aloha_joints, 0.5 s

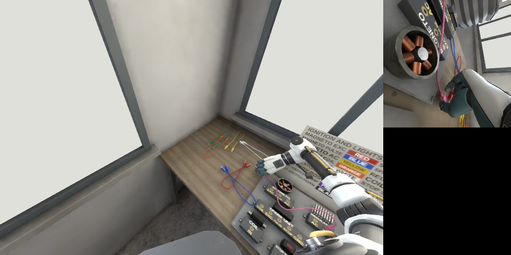R joints 4 62 71 110 -84 -141, 386 -500 19, 52 16 -84, -30 95 0, 13, tips 15 27 124, 15 66 126, 7 44 75, -10 40 66, -22 39 60. Torso joints 372. Base. Camera 101 -28 664, 73 -19 -65, -25 -97 0
[0.072, 1.079, 1.240, 1.926, -1.470, -2.462, 0.14, 0.015, 0.027, 0.124, 0.015, 0.066, 0.126, 0.007, 0.044, 0.075, -0.010, 0.040, 0.066, -0.022, 0.039, 0.060, 0.372, 0.000, 0.000, 0.000]

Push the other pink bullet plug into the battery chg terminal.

[0.074, 1.072, 1.236, 1.919, -1.471, -2.466, 0.05, 0.015, 0.033, 0.124, 0.015, 0.060, 0.126, 0.007, 0.044, 0.075, -0.010, 0.040, 0.066, -0.021, 0.039, 0.059, 0.372, 0.000, 0.000, 0.000]
